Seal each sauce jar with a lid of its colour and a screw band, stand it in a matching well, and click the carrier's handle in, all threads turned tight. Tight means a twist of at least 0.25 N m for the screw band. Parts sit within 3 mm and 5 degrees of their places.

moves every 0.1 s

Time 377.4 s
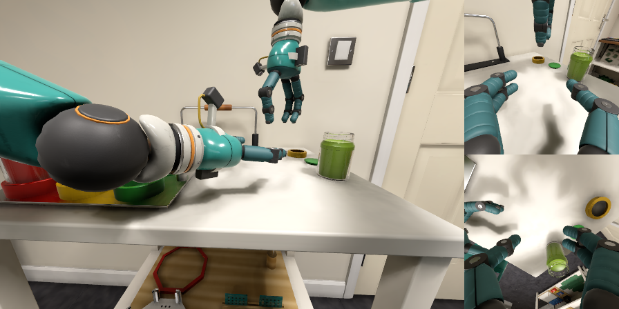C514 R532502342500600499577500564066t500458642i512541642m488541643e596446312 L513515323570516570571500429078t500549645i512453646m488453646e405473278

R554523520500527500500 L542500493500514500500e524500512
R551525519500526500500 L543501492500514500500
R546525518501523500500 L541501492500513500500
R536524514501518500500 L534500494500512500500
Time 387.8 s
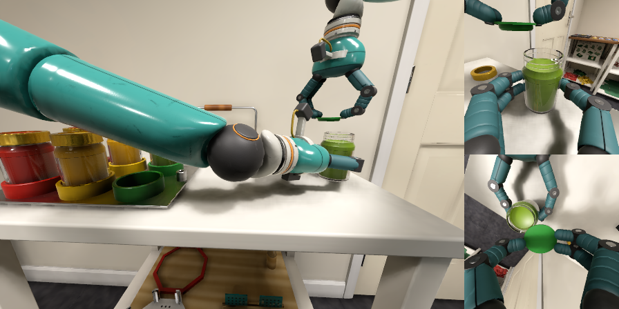C514 R554501336500600500432500573040t500469629i512526631m488526631e615446296 L551520326586516549550500413053t500536646i512465646m488465646e433481286

R494503487500446500500
R495505488500446500500 Lt500490498
R495507488500446501500
R495507488500450501500
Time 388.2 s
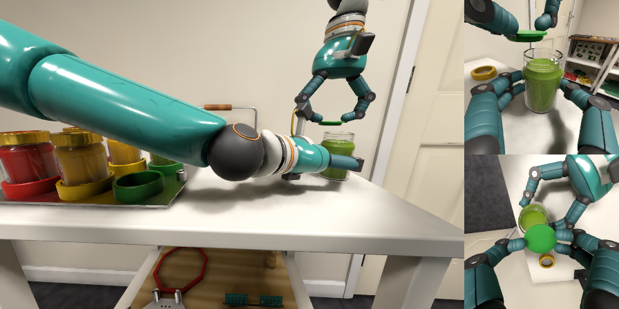C514 R552503331500600500400500502040t500469629i512526631m488526631e616446295 L551520326586516549550500413053t500535645i512465646m488465647e433481286

R497504493500469500500
R499501498500488500500
hold
hold
hold
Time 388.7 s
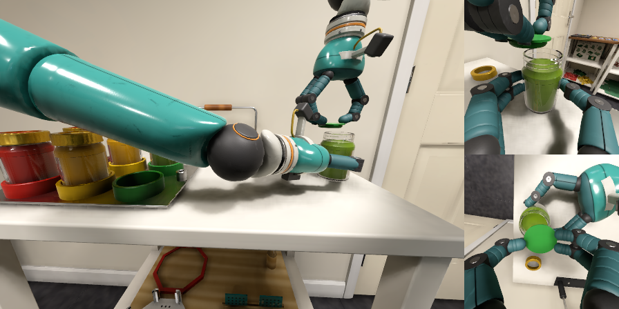C514 R551504330500600500401500483040t500469629i512526631m488526631e616446295 L551520326586516549550500413053t500535645i512465646m488465647e433481287

R504501495
R508502490
R508502490
R505502494
